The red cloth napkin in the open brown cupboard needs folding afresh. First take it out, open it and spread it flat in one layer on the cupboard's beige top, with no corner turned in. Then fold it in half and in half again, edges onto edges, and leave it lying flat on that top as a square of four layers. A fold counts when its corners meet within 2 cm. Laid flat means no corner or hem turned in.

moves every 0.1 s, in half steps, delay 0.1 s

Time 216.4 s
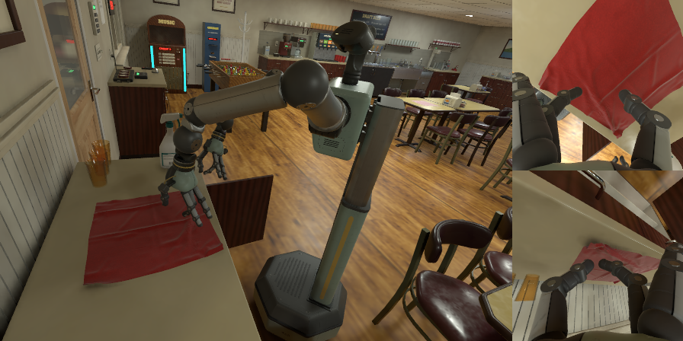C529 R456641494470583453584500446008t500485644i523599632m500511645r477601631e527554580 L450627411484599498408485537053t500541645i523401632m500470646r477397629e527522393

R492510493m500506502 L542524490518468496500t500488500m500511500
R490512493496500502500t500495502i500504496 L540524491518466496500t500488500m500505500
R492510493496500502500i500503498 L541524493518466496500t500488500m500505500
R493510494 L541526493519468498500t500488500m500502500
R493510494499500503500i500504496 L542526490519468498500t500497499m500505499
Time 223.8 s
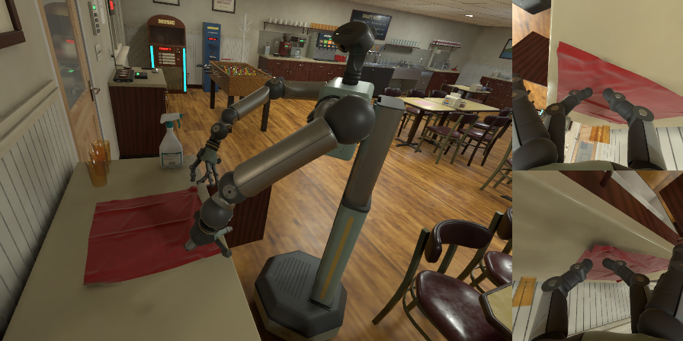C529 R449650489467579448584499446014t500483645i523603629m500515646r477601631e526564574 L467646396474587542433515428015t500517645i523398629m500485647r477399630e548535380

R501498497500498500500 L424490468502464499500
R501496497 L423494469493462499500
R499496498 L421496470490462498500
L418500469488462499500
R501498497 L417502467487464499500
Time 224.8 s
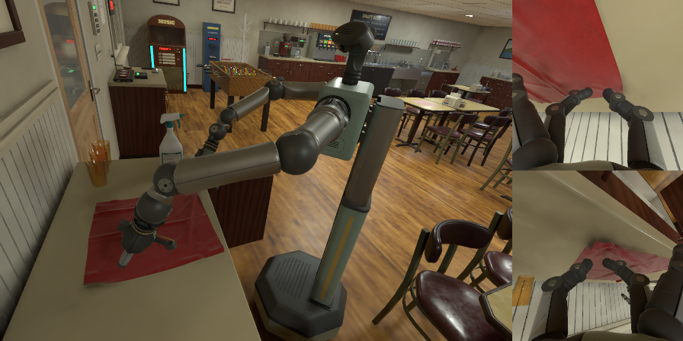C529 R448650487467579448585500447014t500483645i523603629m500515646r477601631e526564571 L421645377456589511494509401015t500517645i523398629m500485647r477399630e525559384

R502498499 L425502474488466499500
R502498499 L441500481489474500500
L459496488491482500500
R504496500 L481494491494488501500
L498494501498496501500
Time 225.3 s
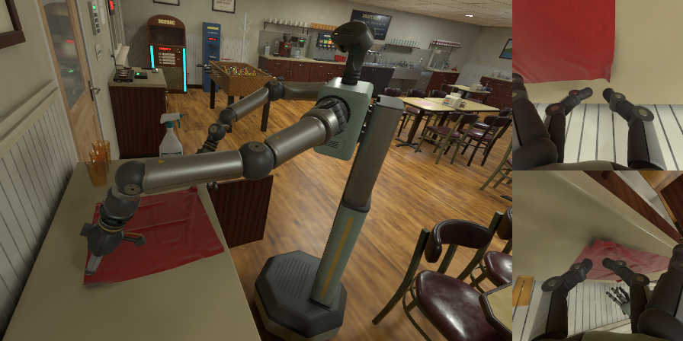C529 R447650486467579448584500446014t500483645i523603629m500515646r477601631e526564570 L403647369458590491522501402015t500517645i523398629m500485647r477399630e504572401

L506496499
R504498500
hold
hold
hold
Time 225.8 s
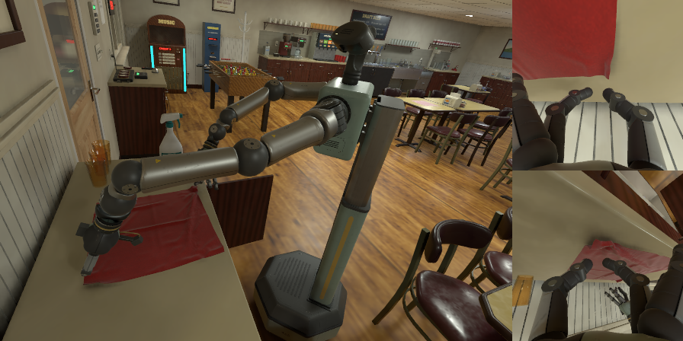C529 R447650486467579448584500446014t500483645i523603629m500515646r477601631e526564570 L402646368458590490523500403015t500517645i523398629m500485647r477399630e502572403

hold
L510496502
R504496500 L511496504
L509496505
hold
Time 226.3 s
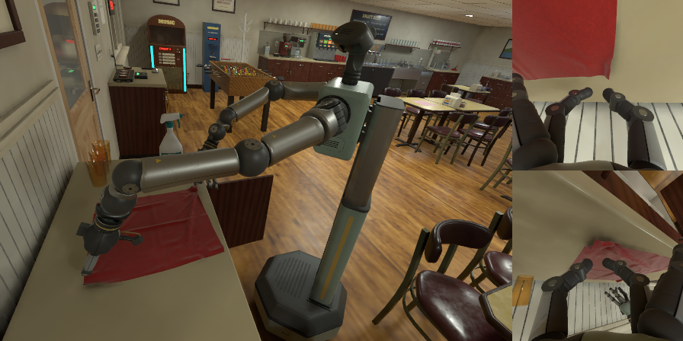C529 R447650486467579448584500446014t500483645i523603629m500515646r477601631e526564570 L402646369458590490523500403015t500517645i523398629m500485647r477399630e503572402

hold
R503506503 L501510506
R504512505 L495524509
R505516502 L494530507
R503516503498500501500 L497528503
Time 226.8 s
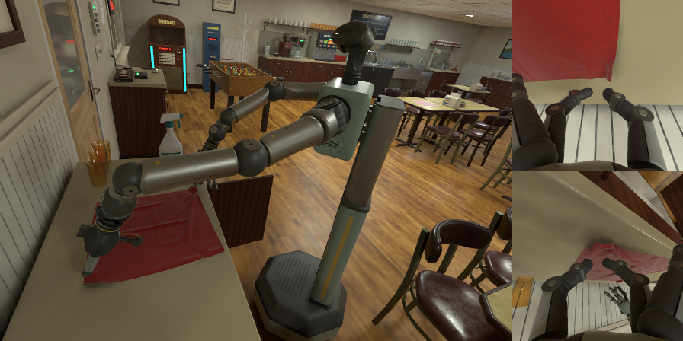C529 R447651486467579448584500447014t500483645i523603629m500515646r477601631e526565570 L401649369458590490523500403015t500517645i523398629m500485647r477399630e501573404

R505516502 L503522501
R504516505 L507518501
R504514505 L512518501
R505512502 L512514497e484504527
R505508502 Le485500524
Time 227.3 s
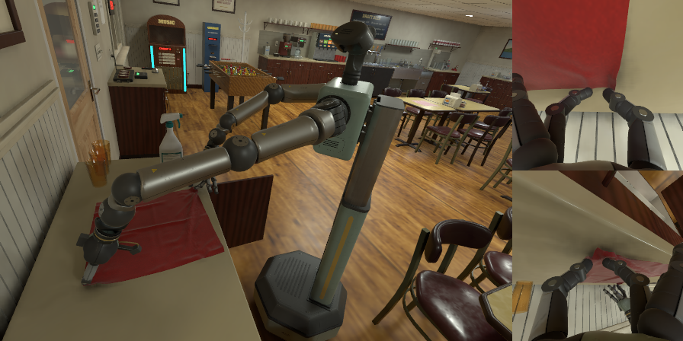C529 R447656487467579448584500447014t500483645i523603629m500515646r477601631e527568570 L400656369458590490523500403015t500517645i523398629m500485647r477399630e495574412

hold
hold
hold
hold
hold
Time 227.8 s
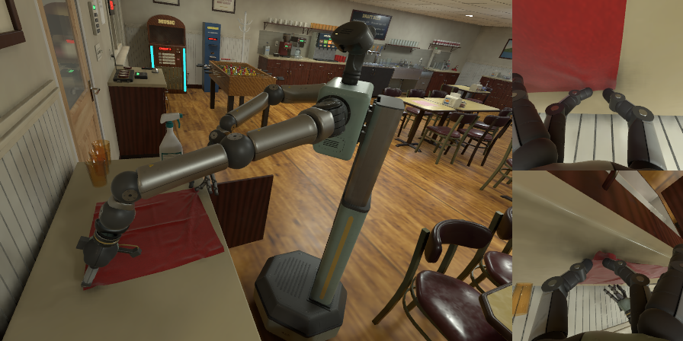C529 R448657487467579448584500446014t500483645i523603629m500515646r477601631e527569570 L400657368457590490523500403015t500517645i523398629m500485647r477399630e493574415

R503498501 L509498505
R502500499
L507500506
R504500498
R502502499 L507502506
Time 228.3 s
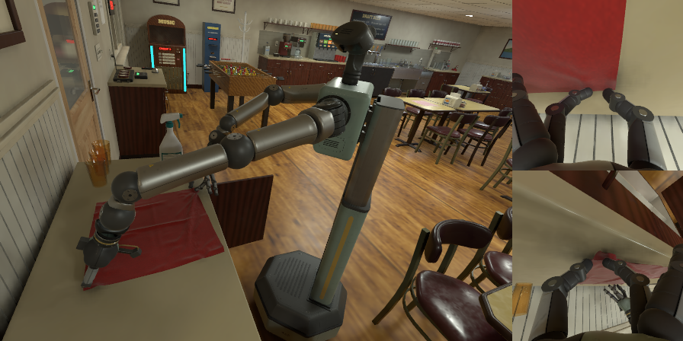C529 R447657487467579448584500446014t500483645i523603629m500515646r477601631e527570569 L400657368457590490523500403014t500516645i523398629m500485647r477399630e493574415

R501502497
R502502499
R503502501
R503504503
R506504504
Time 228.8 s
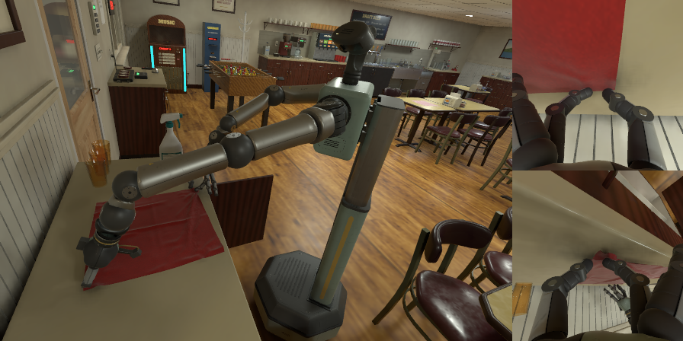C529 R447657487467579448584500447013t500484645i523603629m500515646r477601631e527570568 L400657368457590489523500403014t500516645i523398629m500485647r477399630e492575416

R506504504t500499500 Lt500501500
R504506505
R504506505
Rt500499500
hold
R503508503
Lt500501501
R506506504
Rt500498501
hold
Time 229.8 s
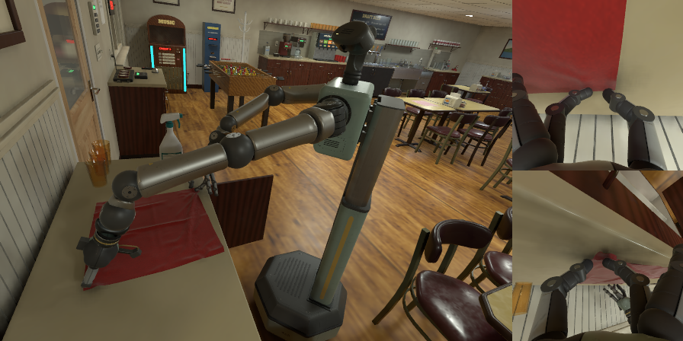C529 R447658487467578447585500447013t500484644i523603629m500515646r477601631e527570569 L400657368457590489523500403015t500517645i523398629m500485647r477399630e492575416

hold
R503488503t500498501 L506478504e516486473
R503470503 L506454504e530472454
R503456501501502497500 L512442501e526472460
R507458501t500501500 L512446503t500499500
R505474502 L511468506
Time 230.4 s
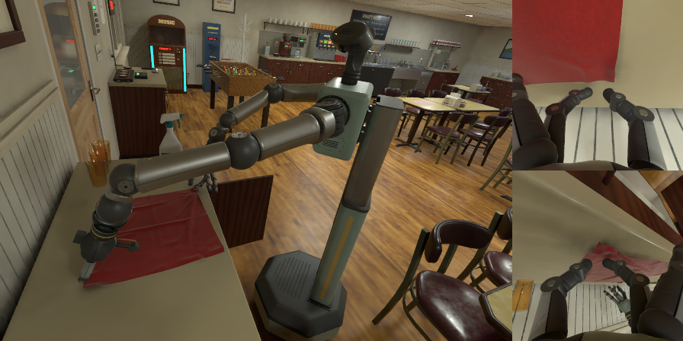C529 R447653487467579448584500446015t500482645i523603629m500515646r477601631e527566570 L399650368457590489523500403015t500518645i523398629m500485647r477399630e497570408

hold
L504498505
hold
hold
hold
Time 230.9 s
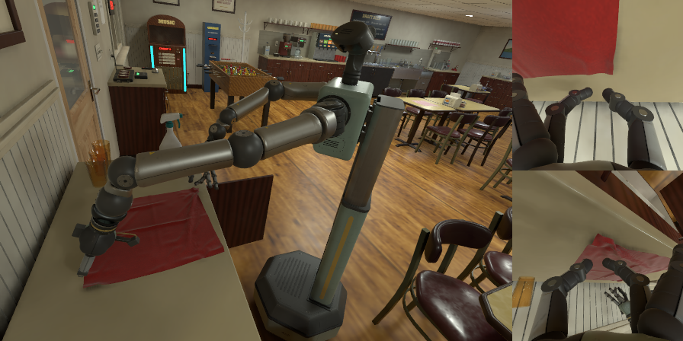C529 R447650487468579448584499446014t500483645i523603629m500515646r477601631e526564571 L400647368457590490523500403014t500517645i523398629m500485647r477399630e498568406

hold
hold
hold
R503498501 L507500506
hold
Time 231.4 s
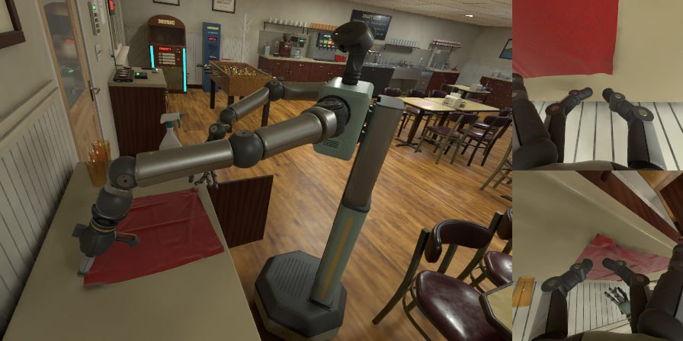C529 R447650487468579448584499446014t500483645i523603629m500515646r477601631e526564571 L400647368457590490523500403014t500517645i523398629m500485647r477399630e498568406

hold
hold
Rt500496500m500504500 L504492524501502502500t500503500m500497500
Rt500493500m500507500 L500486548501506502500t500507500m500493500
R504496500499498503500t500492500m500507500 L495482572499512503500t500508500m500493500
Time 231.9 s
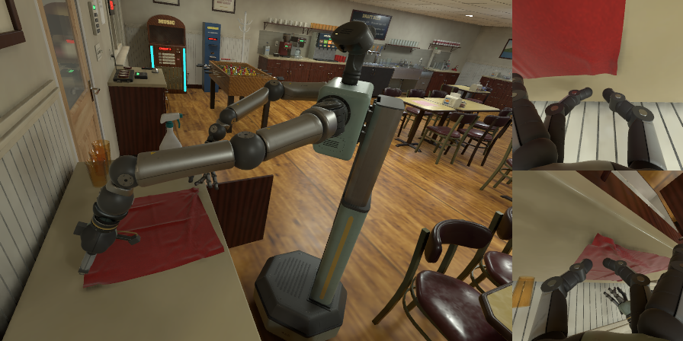C529 R447650487468579448584499446016t500482645i523603629m500516647r477601631e526564571 L399646371457590491522500402016t500517645i523398629m500484647r477399630e499568405

L491480587500514504500
R504498500498498501500m500503500 L487478598500516504500m500497500
R504498500498498501500 L485478599500516504500
R504498500498498501500 L481484599500516504500
R504498500498498501500 L476488598502518504500
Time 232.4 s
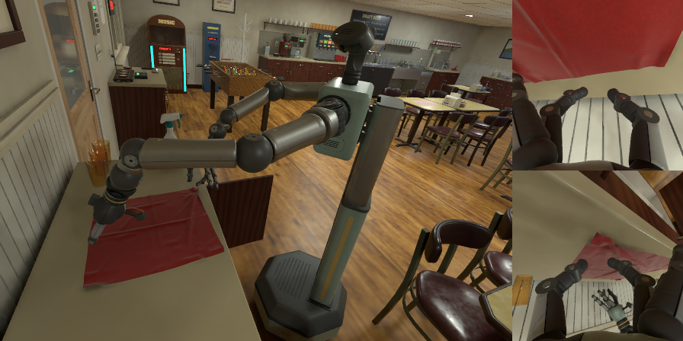C529 R448650487468578447585500447030t500475645i523603629m500523647r477601631e526565571 L395641395453588496509500400030t500524645i523398629m500477647r477399630e504567400

R505498498499498503500 L471494596501518502500
R505498498499498503500 L468500595501520502500
L464506595501522502500
R504498500498498501500 L460508591499522503500
R504498500498496501500 L456512588499522503500
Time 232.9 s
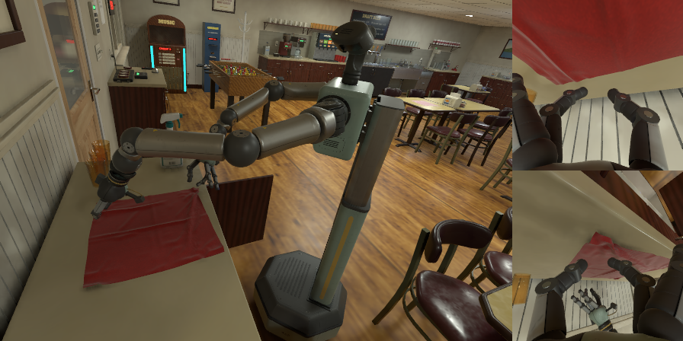C529 R448650486468577446586500449030t500475645i523603629m500523647r477601631e526565572 L385642421451587505490501400030t500525645i523398629m500477647r477399630e496569409

R504498500 L455516586501520502500
L459514575501518502500
L470514564501514502500
R504498500 L478514554501512502500e461498623
R504498498499498503500 L484508542499510503500e472502618
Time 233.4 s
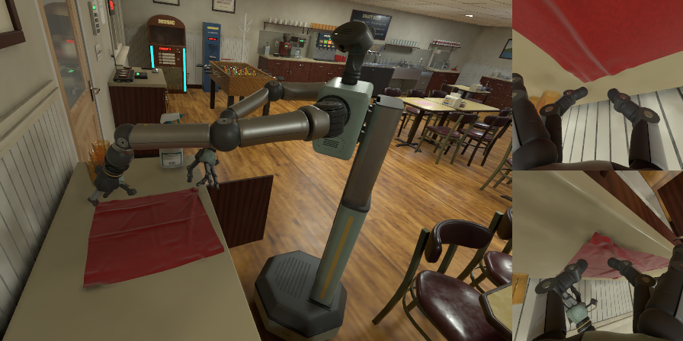C529 R448650486468577445587500450030t500475645i523603629m500523647r477601631e527565572 L373647441452587514474501404030t500525645i523398629m500477647r477399630e483571433

R504498500 L485494531499508503500e484504573
L497496519
hold
hold
L511498500498500501500
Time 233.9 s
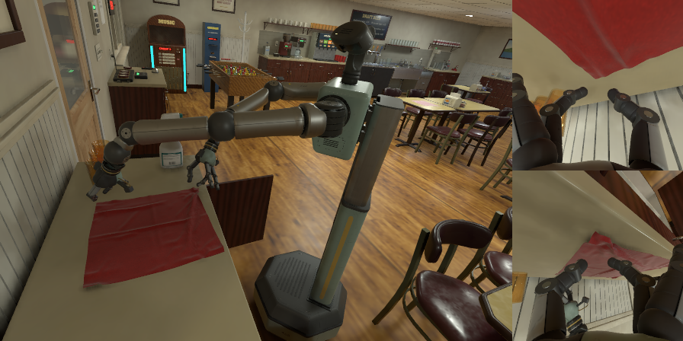C529 R448650486468576444587501451030t500475645i523603629m500523647r477601631e527565572 L369648447452586516469501405030t500525645i523398629m500477647r477399630e479571449

hold
hold
hold
hold
R504506498 L512510501e501508493
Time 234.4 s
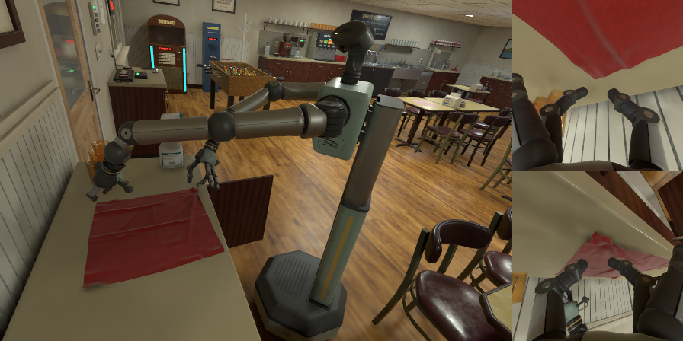C529 R448650486468576444587501451030t500475645i523603629m500523647r477601631e527565572 L369648447452586516469500405030t500525645i523398629m500477647r477399630e479571449

R503516497 L513522505e502510486
R503522497 L512526508e504514494
R501520497500500500500 L511524506501500502500e502520505
R501520497 L510524508e501524513
R501518497 L510520508e502522514
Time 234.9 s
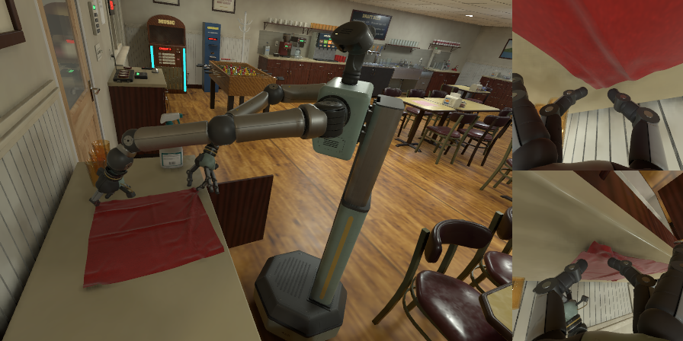C529 R448655484468577444587500451030t500475645i523603629m500523647r477601631e527569570 L370655448452586516469500405030t500525645i523398629m500477647r477399630e480573446

L511512506e501516513
R504500500 Le500510511
hold
hold
hold
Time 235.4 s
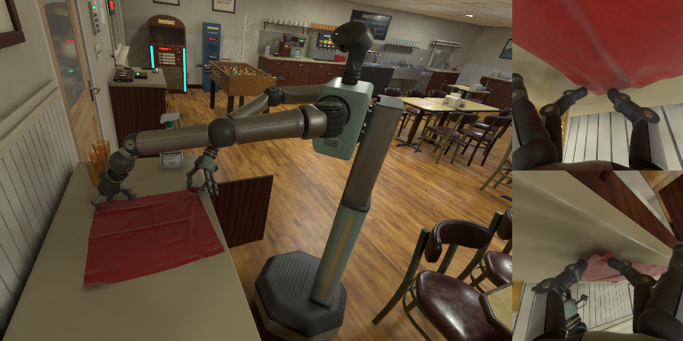C529 R448657484468577444587500451030t500475645i523603629m500523647r477601631e527571568 L370657449452586516469500405030t500524645i523398629m500477647r477399630e480575447

hold
hold
L511494500
hold
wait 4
R503500501 L508498503
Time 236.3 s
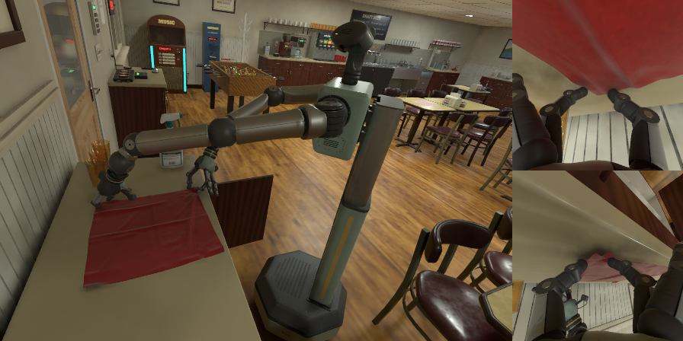C529 R448657484468577444587500451030t500475645i523603629m500523647r477601631e527571568 L370657448452586516469500405030t500524645i523398629m500477647r477399630e480574446

R502502499
L508500503
R502500499 L508502503
R502502499 L508502503
R502502499
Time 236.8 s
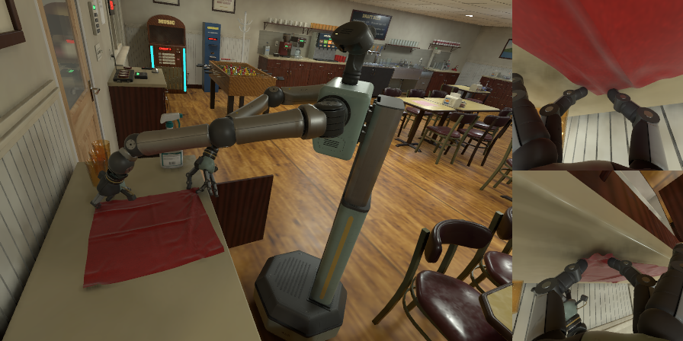C529 R447658484468577444587500451030t500475645i523603629m500523646r477601631e527571568 L370657449451586516469500405030t500524645i523398629m500477647r477399630e480576449

R502502499
hold
R504502500499500498500 Lt500501500
hold
R503500501 L510500502
R503498501 L510496502e501494487
R504496500503502501500 L511494500
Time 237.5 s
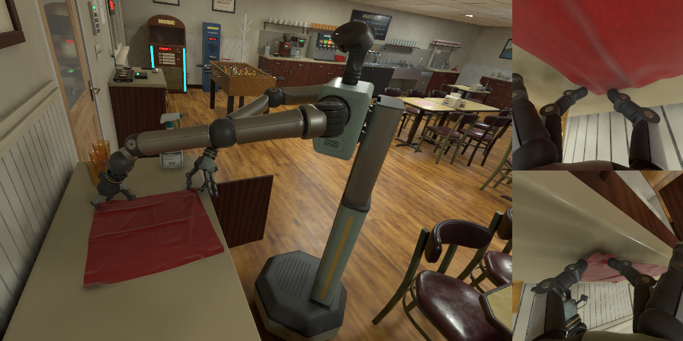C529 R447658483468576444587500451030t500475645i523603629m500523646r477601631e527572567 L370657449451586516469500405030t500524645i523398629m500477647r477399630e480577450

R504496500504506505500 L513494494
R504498500502508505500 L513496494
R504500500 L513498499
R503502503 L512500503
L510500502
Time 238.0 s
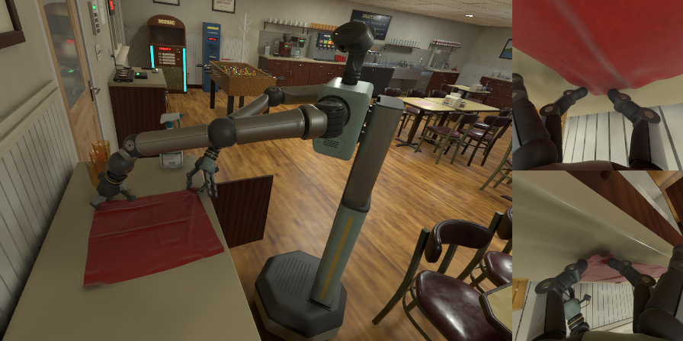C529 R447657483464577447585503447030t500475645i523603629m500523646r477601631e527571568 L370657448452586516469500405030t500525645i523398629m500477647r477399630e480574445

hold
hold
hold
R503502501 L507502501
R502502499
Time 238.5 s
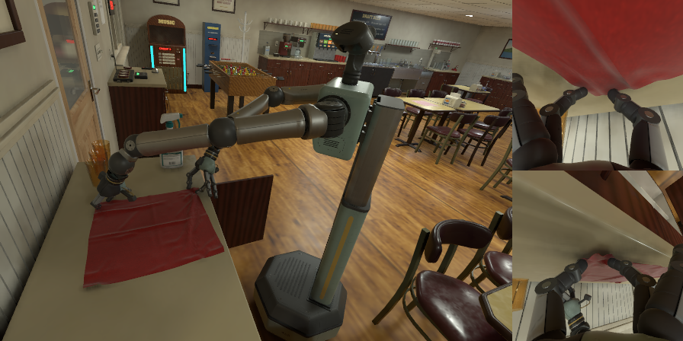C529 R447658483464576446585503447030t500475645i523603629m500523646r477601631e527571568 L370657448451586516469500405030t500525645i523398629m500477647r477399630e480574445

R502504499m500501501
hold
L508502503
hold
L508504503t500501501
hold
Rm500502502
Rm500503502
Rt500502500m500500501 Lt500499501m500502500
Rt500505500m500496500 Lt500496500m500505500
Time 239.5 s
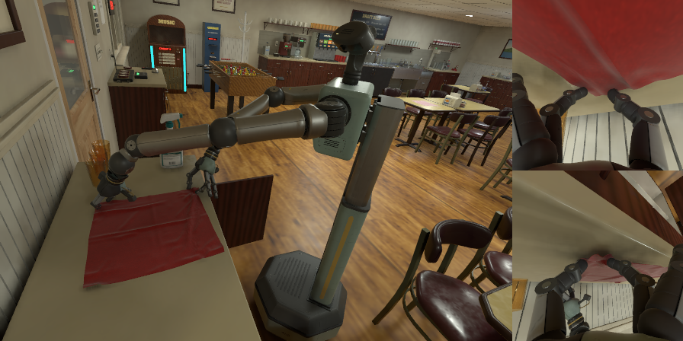C529 R448658483464576446585503448029t500475645i523603629m500522646r477601631e527571567 L370657448451586516469500405030t500524645i523398629m500477647r477399630e480575447

Rm500495500 Lt500495500
Rt500505500 L508504503t500495500m500505500
Rt500505500m500496500 Lt500495500m500505500
R499504503t500505500m500496500 Lt500495500m500505500
Rt500505500m500496500 Lt500495500m500505500
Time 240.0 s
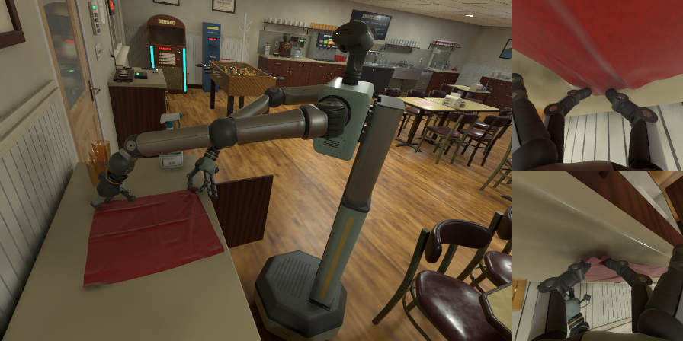C529 R447658483464576446585503448019t500481645i523603629m500517646r477601631e527571567 L370657447451586515469499405021t500521645i523398629m500484647r477399630e480575447

Rt500505500m500496500 Lt500495500m500505500
R504506500t500505500m500496501 Lt500494500m500505500
R504506500t500506500m500496501 Lm500505500
Rm500496500 Lt500494500m500505500
Rt500506500m500495500 L509504505t500493499m500505500
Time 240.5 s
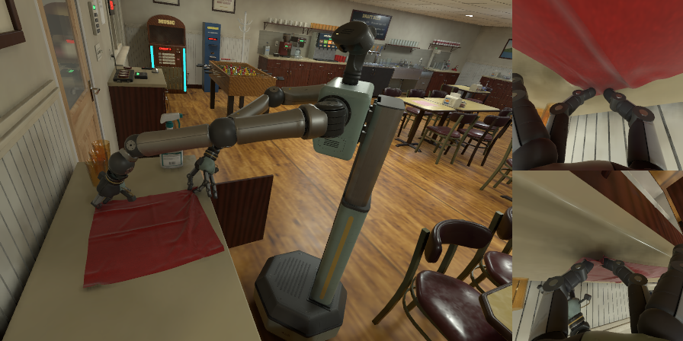C529 R447658483464576446585504447009t500485645i523603629m500512647r477601631e527571567 L370657447451586516469499405010t500518646i523398629m500490647r477399630e480575447

Rt500506500m500494500 Lm500505500
Rt500506499 Lt500493499m500505500
Rt500507499m500495500 Lm500506500
Rt500507499m500494500 Lt500494500
Rt500507499m500494499
